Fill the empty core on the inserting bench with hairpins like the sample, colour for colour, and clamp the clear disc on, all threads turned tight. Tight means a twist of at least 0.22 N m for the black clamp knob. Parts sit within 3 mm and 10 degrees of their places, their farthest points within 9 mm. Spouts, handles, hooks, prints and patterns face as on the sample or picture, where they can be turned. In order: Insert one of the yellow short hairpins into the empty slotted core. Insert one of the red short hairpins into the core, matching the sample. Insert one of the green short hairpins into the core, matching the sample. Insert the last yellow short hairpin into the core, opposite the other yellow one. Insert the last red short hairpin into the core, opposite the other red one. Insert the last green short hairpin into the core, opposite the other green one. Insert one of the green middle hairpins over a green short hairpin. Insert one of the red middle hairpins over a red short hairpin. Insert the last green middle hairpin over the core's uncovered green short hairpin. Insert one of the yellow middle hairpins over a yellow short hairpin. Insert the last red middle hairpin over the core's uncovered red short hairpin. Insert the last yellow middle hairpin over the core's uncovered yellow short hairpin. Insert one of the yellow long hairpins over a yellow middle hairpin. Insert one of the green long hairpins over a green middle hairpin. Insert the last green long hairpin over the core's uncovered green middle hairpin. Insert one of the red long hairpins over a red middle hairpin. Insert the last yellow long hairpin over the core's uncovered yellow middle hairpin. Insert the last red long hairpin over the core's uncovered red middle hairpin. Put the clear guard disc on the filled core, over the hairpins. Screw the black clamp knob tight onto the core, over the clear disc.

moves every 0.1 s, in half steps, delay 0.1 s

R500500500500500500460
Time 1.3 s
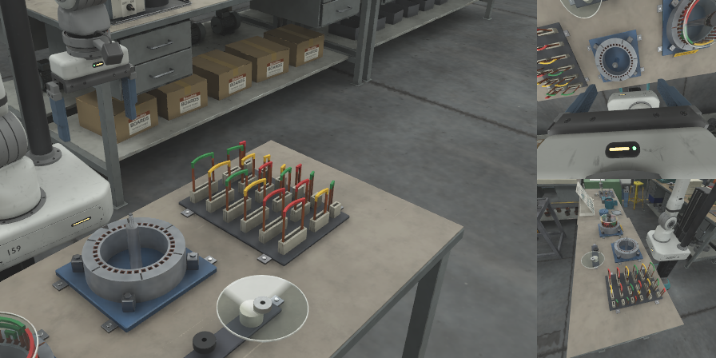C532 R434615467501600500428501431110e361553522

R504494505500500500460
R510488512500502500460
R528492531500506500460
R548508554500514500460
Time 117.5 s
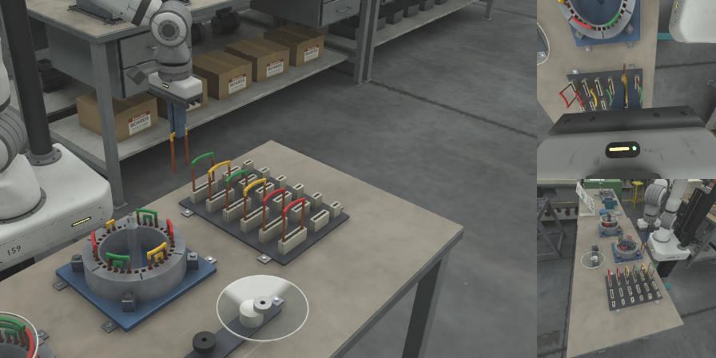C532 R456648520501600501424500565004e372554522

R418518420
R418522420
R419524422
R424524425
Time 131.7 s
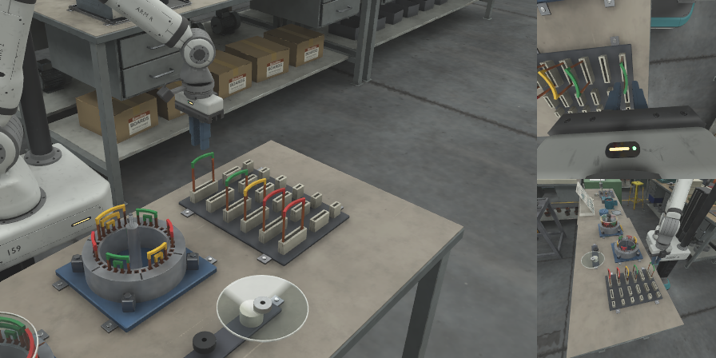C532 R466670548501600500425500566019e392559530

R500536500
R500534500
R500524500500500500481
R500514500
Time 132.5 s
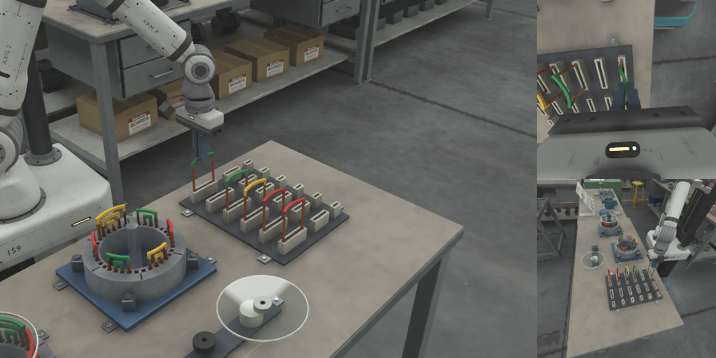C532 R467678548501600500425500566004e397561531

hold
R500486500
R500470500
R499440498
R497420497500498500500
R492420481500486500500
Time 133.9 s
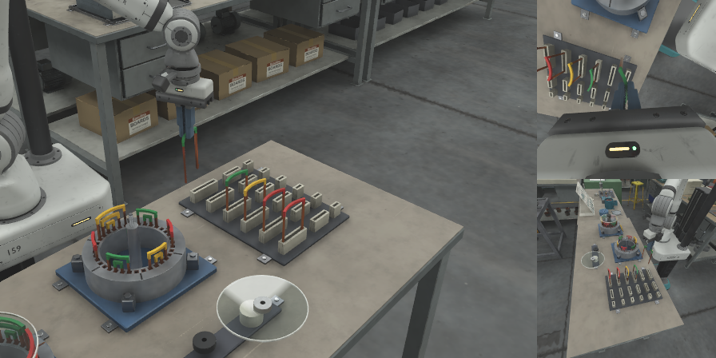C532 R460654531501600500404500527004e378555524

R481486443500460500500
R481490443498460501500
R481492443498460501500
R481492443498460501500
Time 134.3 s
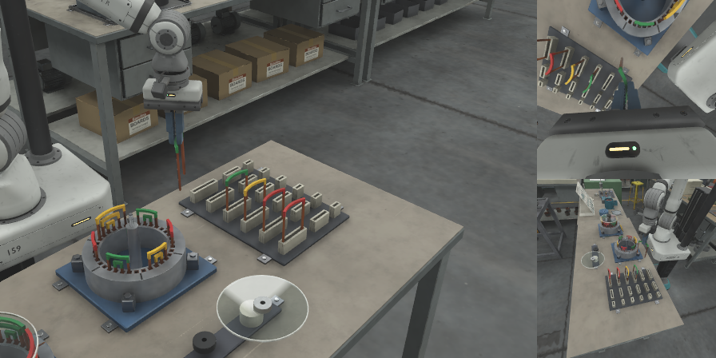C532 R456651520501600501400501499004e372554522

R481490443500462500500
R479490444500462500500
R479492444497460500500
R481494443497460500500
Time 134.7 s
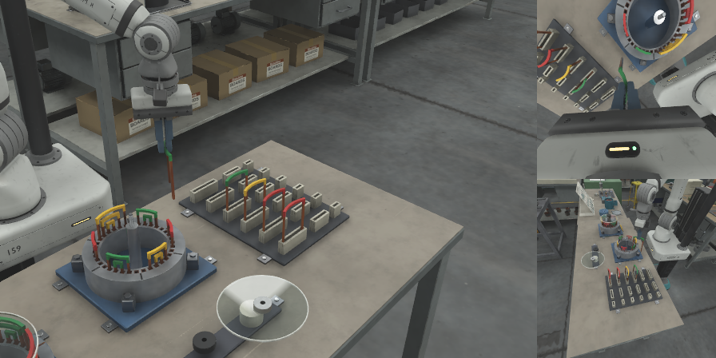C532 R452650508501600501404501472004e369554521

R481492443498460501500
R481492443498460501500
R481492443498460501500
R481494443500462500500
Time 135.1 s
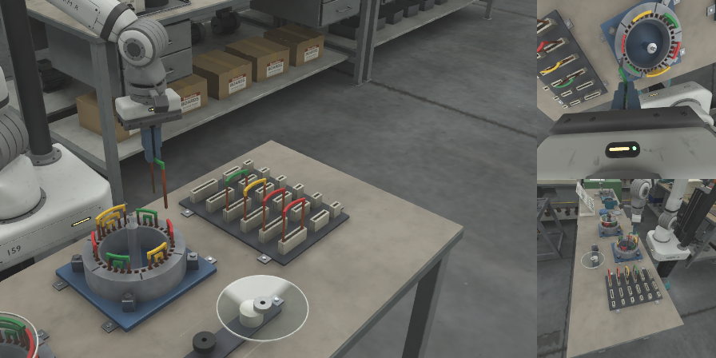C532 R448648496501600500416500446004e367554520

R480494441500462500500
R480494441498460501500
R479494444498460501500
R481496443498460501500
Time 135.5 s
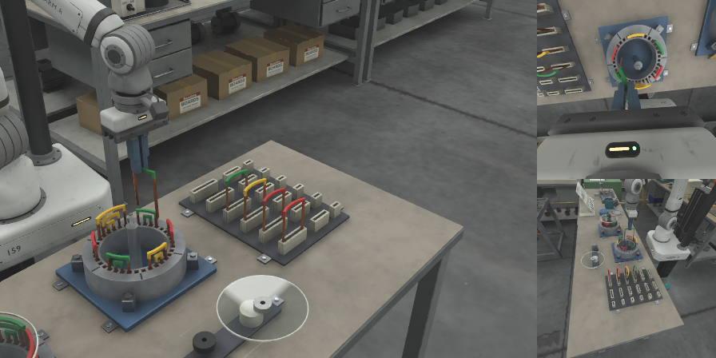C532 R444647484501600500434500425004e366554520

R481498443498460501500
R481500443498460501500
R481502443500462500500
R480508441500464500500
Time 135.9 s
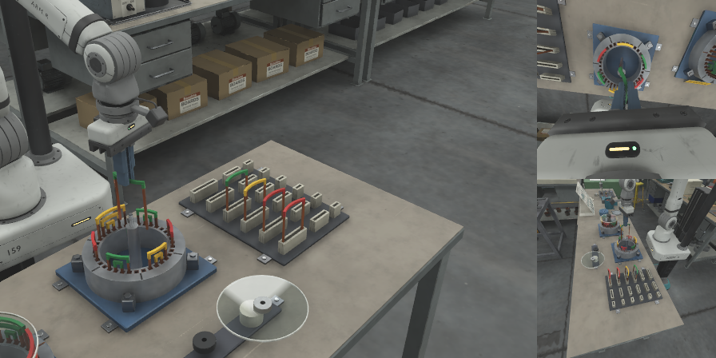C532 R440647473500600499458499409004e367554518

R479512444498466501500
R487518459498478501500
R492520475500488500500
R497516490500496500500
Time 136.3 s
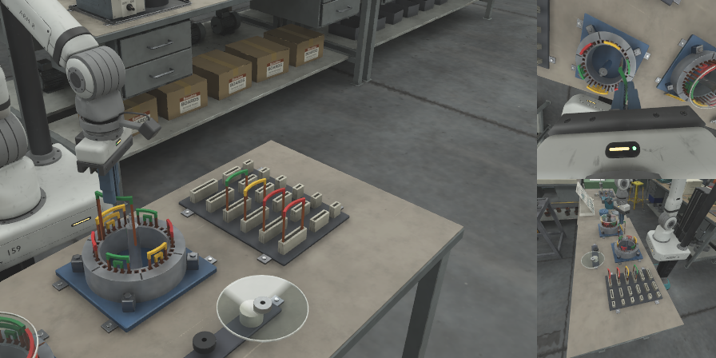C532 R437649462500600499479499402004e370554515

hold
hold
hold
R500510500
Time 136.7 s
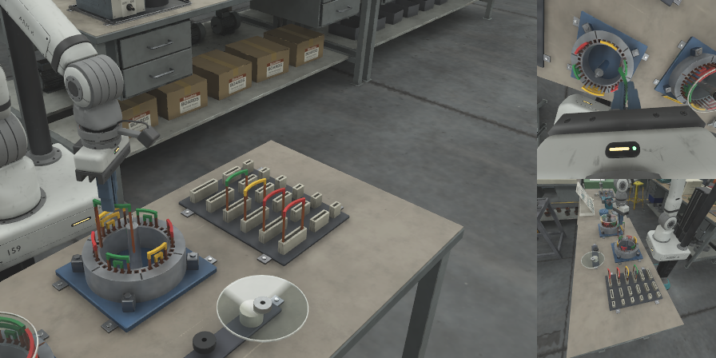C532 R436651461500600499481499402004e371554514

R500524500500502500500
R500542500
R500552500
R500546500
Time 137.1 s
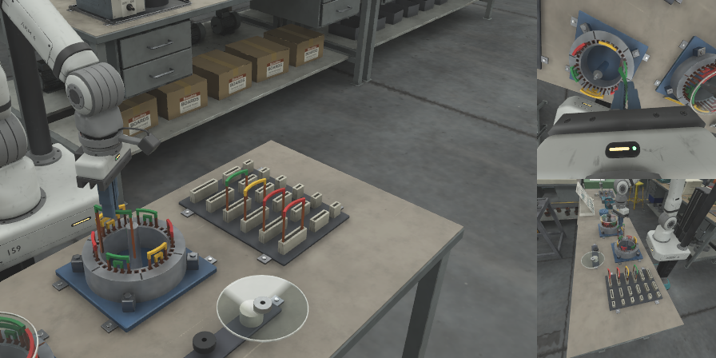C532 R436656461500600499480499402004e373555513

R498534501
R498524501
R498522501
R500526500
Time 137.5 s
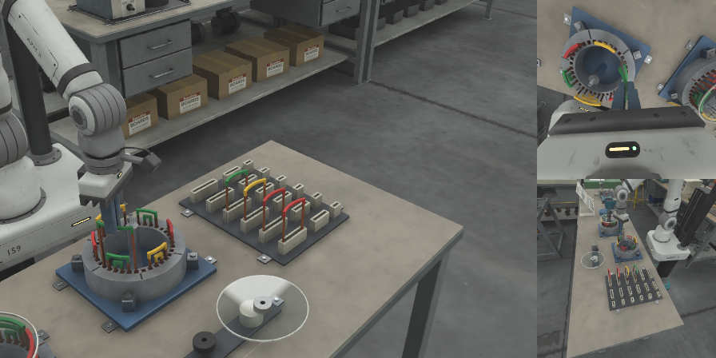C532 R436663461500600499480499402004e376555510

R500536500
R500548500
R500554500
R500548500
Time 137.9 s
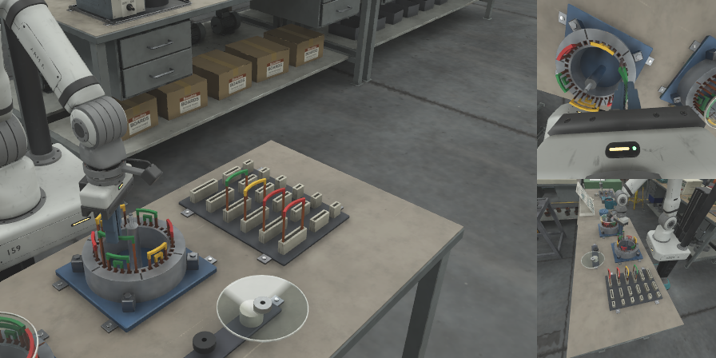C532 R436670461501600499480499402004e379556508

R500538500
R498522501
hold
hold
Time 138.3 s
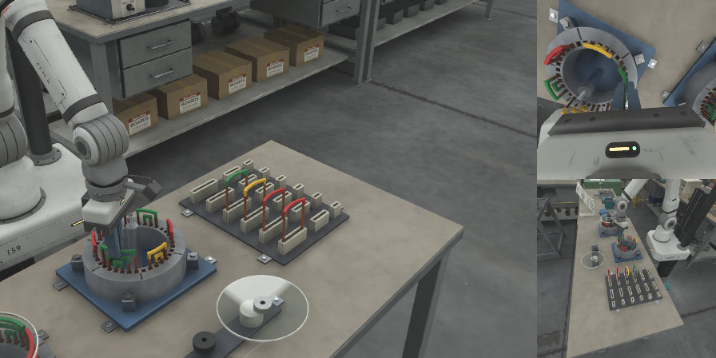C532 R436677460501600498480499402004e382557505

R498508501500500500515
hold
hold
R502502499
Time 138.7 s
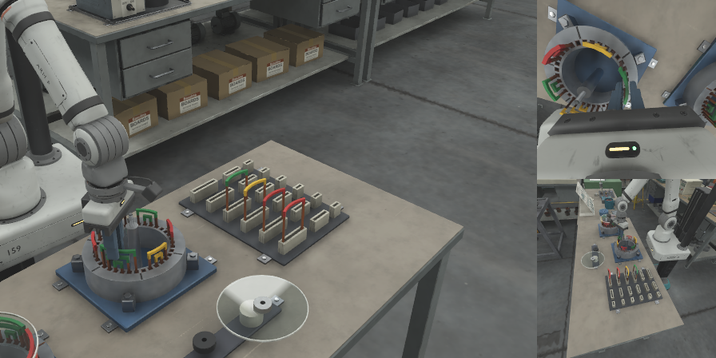C532 R436678461501600498480499402017e382557505

hold
hold
R500492500
R500478500
R509458511500494500500
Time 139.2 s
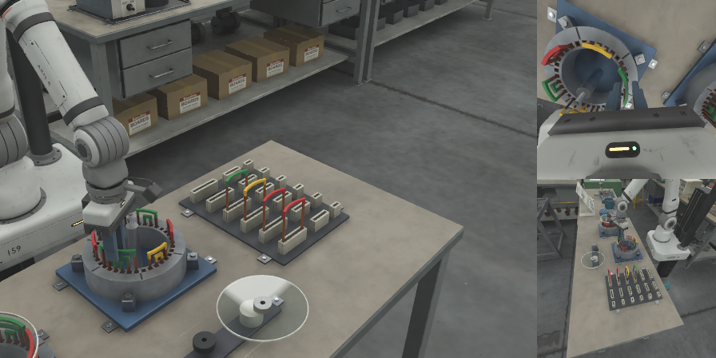C532 R436677461501600498480499402019e382557505

R520440527500484500500
R535438551500474500500
R550448573501468502500
R561466585501462502500
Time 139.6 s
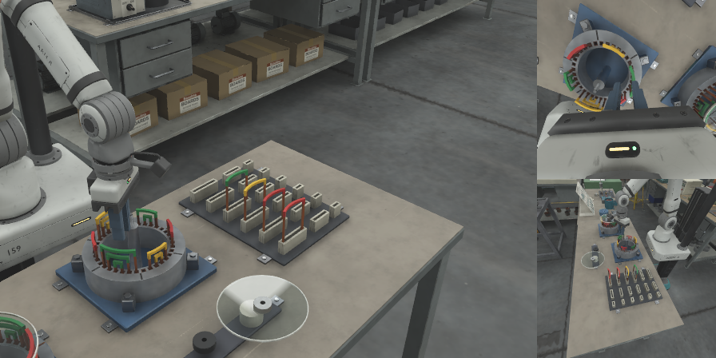C532 R440667466501600498490498400019e378555510

R566478588501460502500
R566488591502460499500
R567494593502460499500
R568500594503460500500
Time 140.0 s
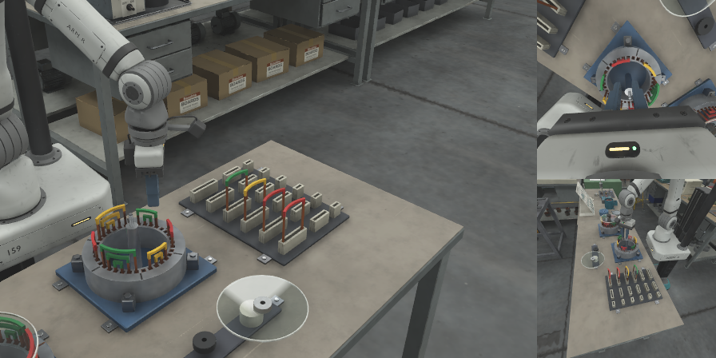C532 R453661484500600499518498402019e379555515

R568502594503460500500
R567504593502460499500
R567504593502460499500
R568508591502460499500
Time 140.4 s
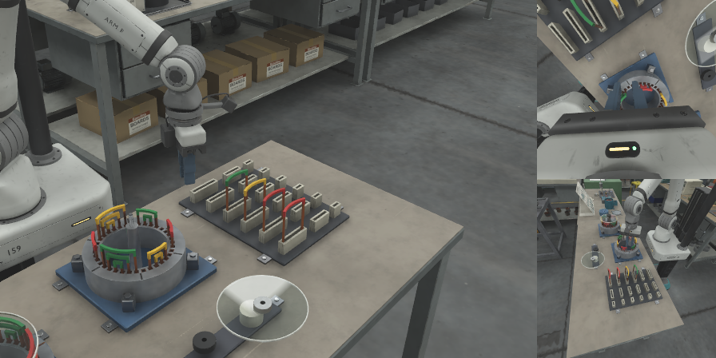C532 R466661502501600499545499410019e387557517

R568512591501462502500
R563518588501464502500
R559524583502466499500
R547528562502474499500
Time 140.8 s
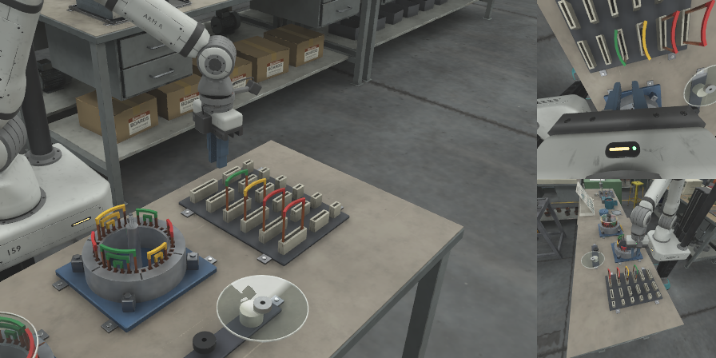C532 R479662519500600499565500424019e399561522

R529530538502486499500
R511522517
R502510506
hold
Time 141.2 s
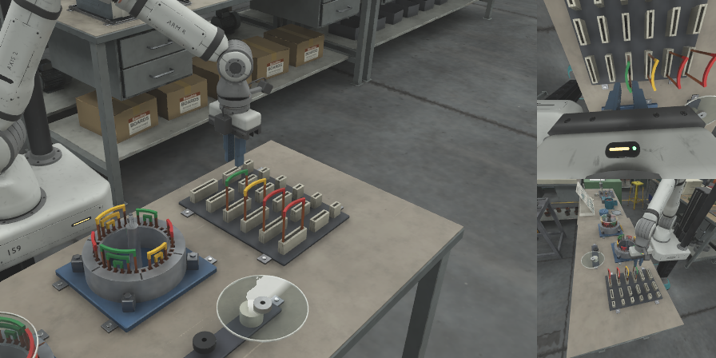C532 R487669530500600500576500435019e407564525

hold
R500508497
R499518498
R499530498
